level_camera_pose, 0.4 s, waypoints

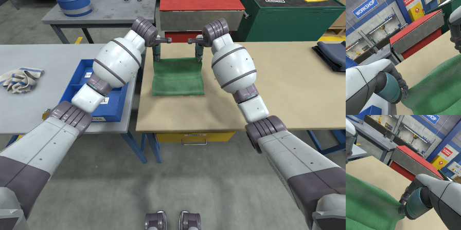R 150 513 720, 0 99 10, 0 -10 99, 0, tips 22 45 154, 29 65 154, 6 62 154. L -92 510 715, 0 100 9, 0 9 -100, 0, tips 21 -46 154, 30 -65 156, 6 -64 154. Base. Head 0 58. Camera 1439, 0 85 53, 100 0 0
R537628430500599510500490599000t500500500i500500500m500500500 L477628429500600509500509400000t500500500i500500500m500500500 B500500500 E500500

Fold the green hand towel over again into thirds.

R538626419500599510500490599000t501522492i500489496m501495498 L477625418t502478492i499516494m500505497 E501500
